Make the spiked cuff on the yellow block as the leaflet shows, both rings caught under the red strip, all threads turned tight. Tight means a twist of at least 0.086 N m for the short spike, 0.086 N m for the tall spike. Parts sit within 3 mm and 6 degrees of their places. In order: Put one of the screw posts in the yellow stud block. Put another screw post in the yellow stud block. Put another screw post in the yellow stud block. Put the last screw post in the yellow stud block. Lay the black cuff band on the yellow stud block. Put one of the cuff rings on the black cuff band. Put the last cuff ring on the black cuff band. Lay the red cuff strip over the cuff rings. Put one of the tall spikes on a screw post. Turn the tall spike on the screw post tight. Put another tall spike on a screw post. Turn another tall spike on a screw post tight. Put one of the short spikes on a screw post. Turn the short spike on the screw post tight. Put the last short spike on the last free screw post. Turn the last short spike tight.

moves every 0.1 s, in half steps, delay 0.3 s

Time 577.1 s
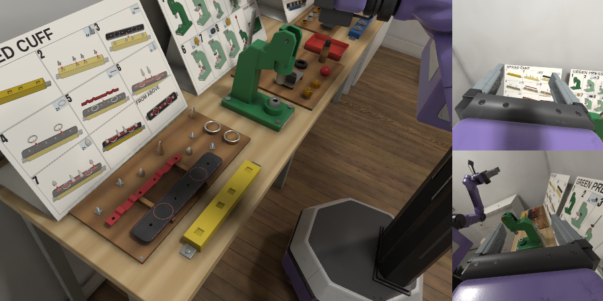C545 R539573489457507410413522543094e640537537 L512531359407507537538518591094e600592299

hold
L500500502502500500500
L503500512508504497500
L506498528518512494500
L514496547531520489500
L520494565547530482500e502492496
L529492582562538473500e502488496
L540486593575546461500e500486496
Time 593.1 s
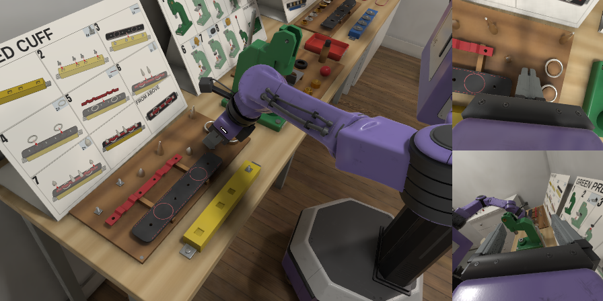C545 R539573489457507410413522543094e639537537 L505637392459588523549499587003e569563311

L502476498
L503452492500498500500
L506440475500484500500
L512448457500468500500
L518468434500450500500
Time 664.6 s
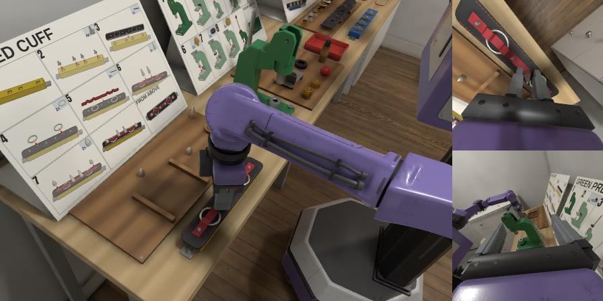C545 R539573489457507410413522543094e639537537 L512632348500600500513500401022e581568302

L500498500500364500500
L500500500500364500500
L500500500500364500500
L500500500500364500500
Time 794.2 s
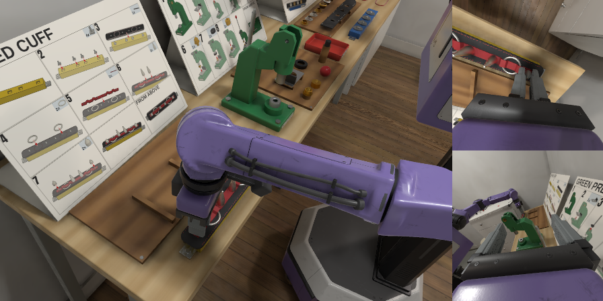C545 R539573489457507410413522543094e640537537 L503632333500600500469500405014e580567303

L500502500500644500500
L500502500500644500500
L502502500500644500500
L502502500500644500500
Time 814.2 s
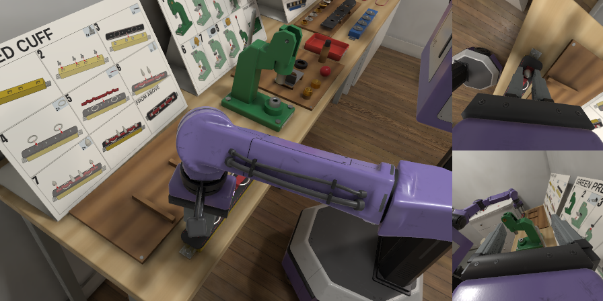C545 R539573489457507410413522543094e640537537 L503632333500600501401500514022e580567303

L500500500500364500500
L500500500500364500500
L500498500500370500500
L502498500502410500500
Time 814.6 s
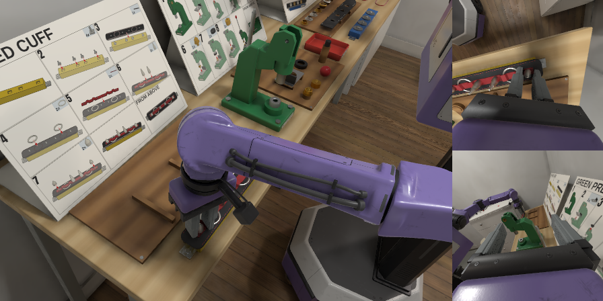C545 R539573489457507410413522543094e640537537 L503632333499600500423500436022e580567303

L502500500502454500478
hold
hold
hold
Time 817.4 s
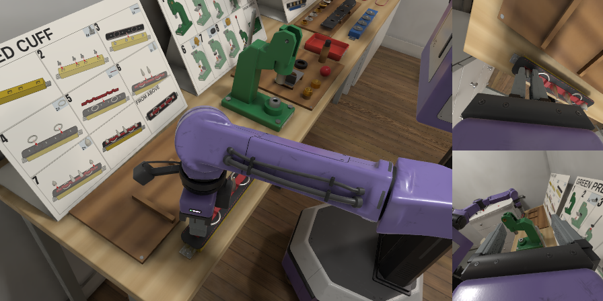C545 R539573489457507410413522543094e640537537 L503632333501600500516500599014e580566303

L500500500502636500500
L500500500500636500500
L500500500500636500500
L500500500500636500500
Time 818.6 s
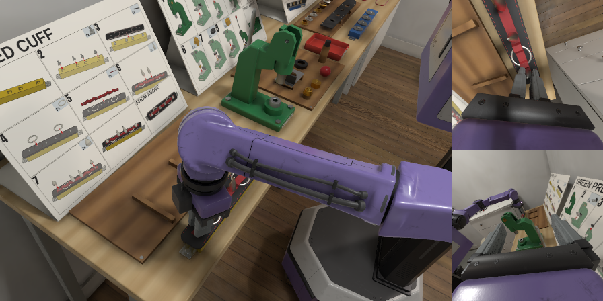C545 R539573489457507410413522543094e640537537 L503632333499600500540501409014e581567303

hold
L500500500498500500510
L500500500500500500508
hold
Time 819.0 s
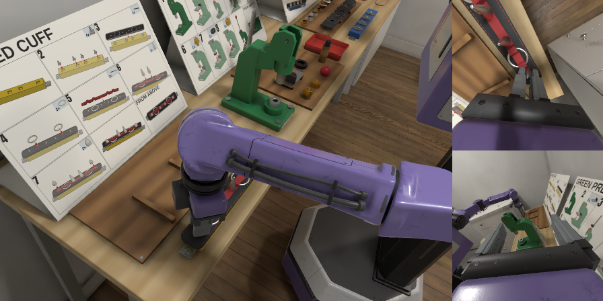C545 R539573489457507410413522543094e640537537 L503632333499600500530501405014e581567303

L500500500500500500500
L500498500500474500500
L500498500500430500500
L500498500500388500500
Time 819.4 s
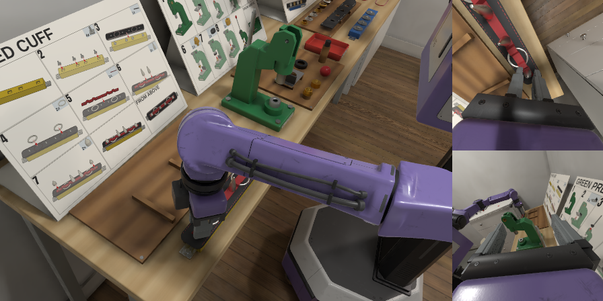C545 R539573489457507410413522543094e640537537 L503633333499600500530501405022e581567303

L500500500500368500500
L500500500500362500500
L500500500500362500500
L500500500500386500500
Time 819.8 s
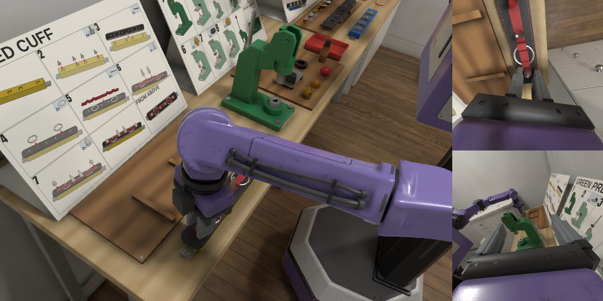C545 R539573489457507410413522543094e640537537 L502632333499600500568500427022e580567303

L502500500500432500500
L502498500500472500478
hold
hold
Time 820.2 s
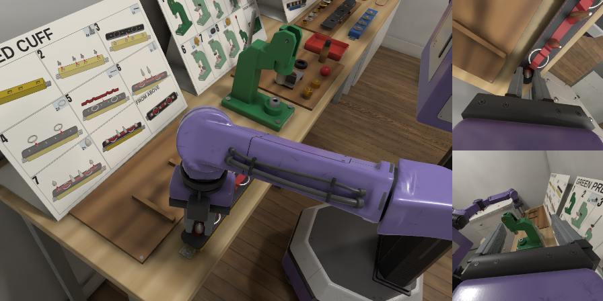C545 R539573489457507410413522543094e640537537 L502632333500600499600500494022e580567303

hold
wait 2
L500500502500544500500
L500500502500588500500
L500500500500620500500
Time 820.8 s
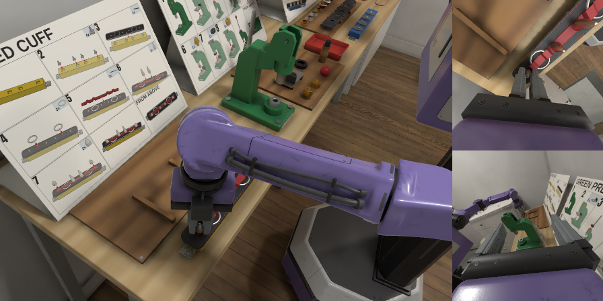C545 R539573489457507410413522543094e640537537 L503632333500600499600500501014e580567303

L500500500500628500500
L500500500500630500500
L500500500500622500500
L500500500500586500500
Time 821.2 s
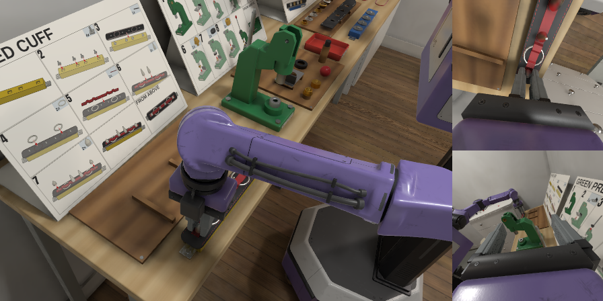C545 R539573489457507410413522543094e640537537 L503632333500600499592500460014e580567303

hold
hold
L500500502500502500500
hold
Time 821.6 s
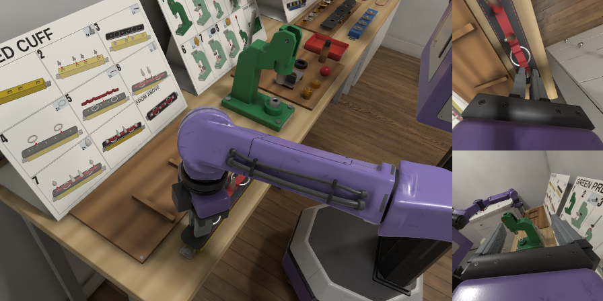C545 R539573489457507410413522543094e640537537 L503632333499600500540500408014e580567303

L500500500500500500510
L500500500500500500508
hold
hold
L500498500500492500500
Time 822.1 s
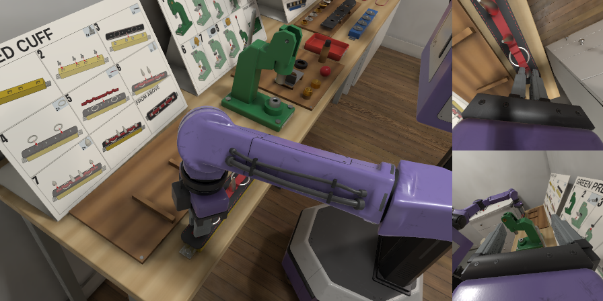C545 R539573489457507410413522543094e640537537 L503632333499600500538500407015e580567303

L500498500500456500500
L500498500500412500500
L500500500500382500500
L500500500500370500500
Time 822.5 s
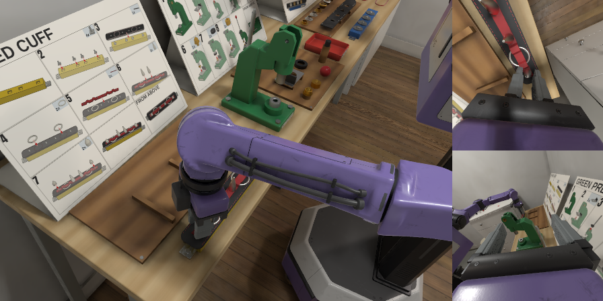C545 R539573489457507410413522543094e640537537 L502632333499600500541500409022e580567303

L500500500500368500500
L500500500500368500500
L500500500500368500500
L500500500500368502500
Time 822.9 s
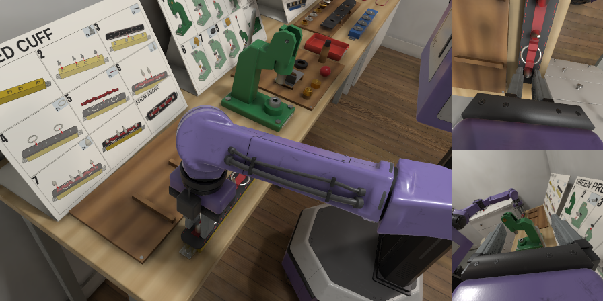C545 R539573489457507410413522543094e640537537 L502632333500600499590500456022e580566303

L502500500500368502500
L502500502500368500500
L500500500500368500500
L500500500500368500500
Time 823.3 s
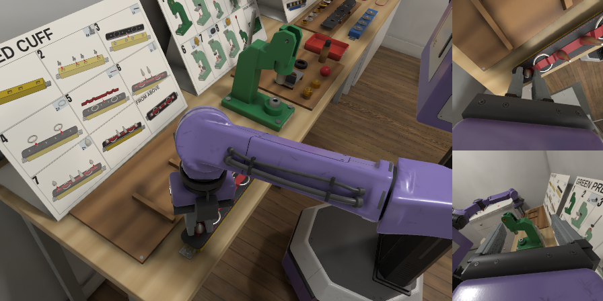C545 R539573489457507410413522543094e640537537 L502632333500600500594500534022e580566303

L500502500500368500500
L500502500500368500500
L500502500500368500500
L500500500500376500500
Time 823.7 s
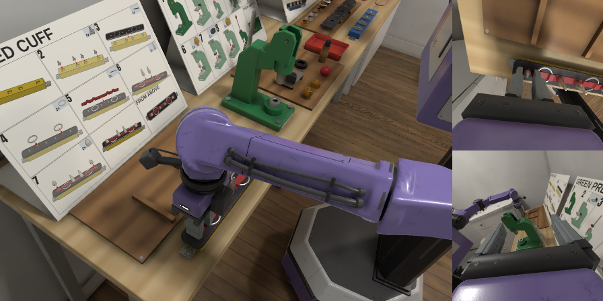C545 R539573489457507410413522543094e640537537 L503632333500600500549500587022e580566303

L500500502500414500500
L500500502500456500500
hold
L502500500
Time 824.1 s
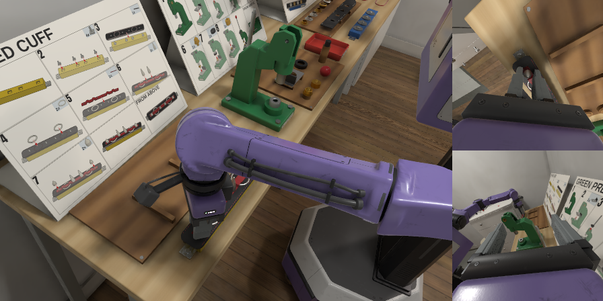C545 R539573489457507410413522543094e640537537 L503633333500600500464500593022e580567303

hold
hold
L500500500500500500478
hold
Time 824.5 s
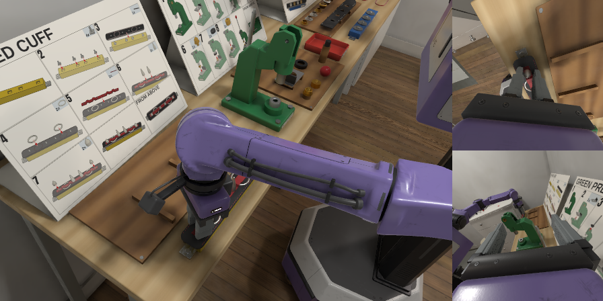C545 R539573489457507410413522543094e640537537 L503633333500600500454500589022e580566303

hold
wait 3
L500500500500544500500
L500500500500590500500
L500500500500622500500
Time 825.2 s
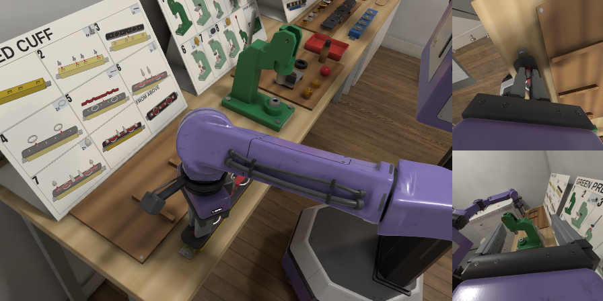C545 R539573489457507410413522543094e640537537 L503633333500600500454500589014e580567303

L500500500500630500500
L498500500500630500500
L498500500500630500500
L500500502500632500500
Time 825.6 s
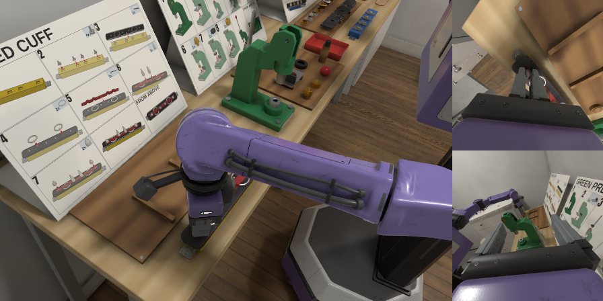C545 R539573489457507410413522543094e640537537 L503633333501600500494500600014e580566303

L500500502500628500500
L500500502500610500500
L500500500502588500500
L502500500500564500500
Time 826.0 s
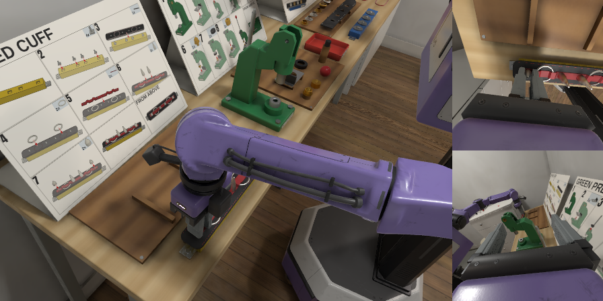C545 R539573489457507410413522543094e640537537 L503633333501600499559500581014e580566303

L502500500500546500500
L500500500500526500500
hold
hold
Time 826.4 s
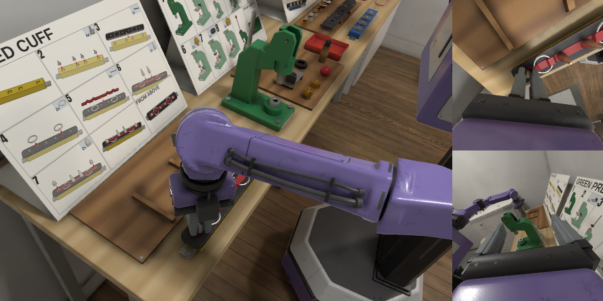C545 R539573489457507410413522543094e640537537 L503633333500600500597500525014e580566303

hold
L500500500500544500500
L500500500500582500500
L500500500500586500500
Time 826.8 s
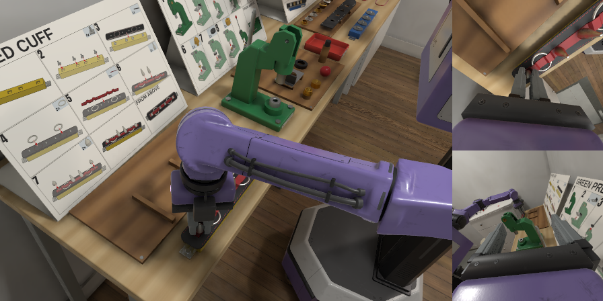C545 R539573489457507410413522543094e640537537 L503633333500600500599500514014e580566303

L500500500500562500500
L500500500500532500500
hold
hold
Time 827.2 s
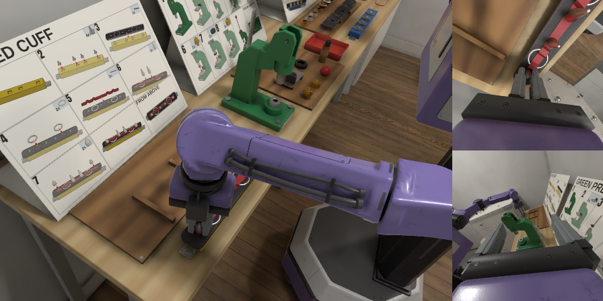C545 R539573489457507410413522543094e640537537 L503633333500600500598500478015e580567303

hold
L500500500500500500510
hold
hold
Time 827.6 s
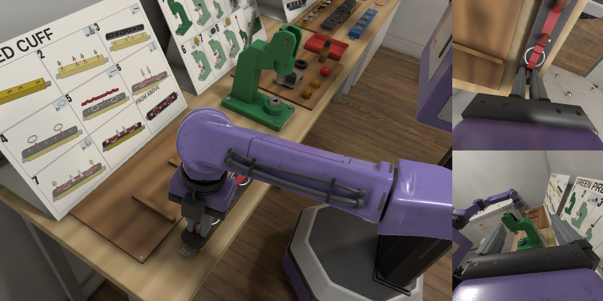C545 R539573489457507410413522543094e640537537 L503633333500600500594500465014e580567303

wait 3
L500474500
L500446500500500500536
L504416502498500504500
L510406503497500510500
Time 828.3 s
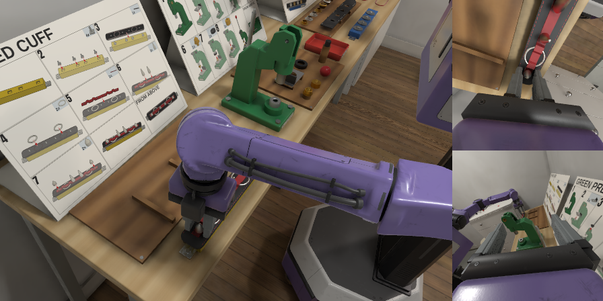C545 R539573489457507410413522543094e640537537 L503633333500600500594500465024e580567303

L514404505492500525500
L516408505488500541500
L521412506485500554500
L523412506485500558500
